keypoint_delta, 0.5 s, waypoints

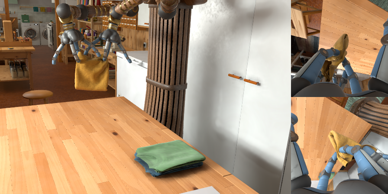R -381 289 1697, 25 97 5, 97 -25 6, 195, tips 0 -142 158, 12 0 176, 0 120 173, -11 0 175. L -236 288 1770, -22 96 -18, 97 23 1, 195, tips 0 151 152, 13 0 178, 0 -121 173, -10 0 176. Base. Camera 1440, 1 28 96, 100 -3 0

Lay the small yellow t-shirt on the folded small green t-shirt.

R498500505499500506500500489t500500500i487500492r512500493 L501500498498499496498499510t500500500i486500492m500500500r512500493 B500500500
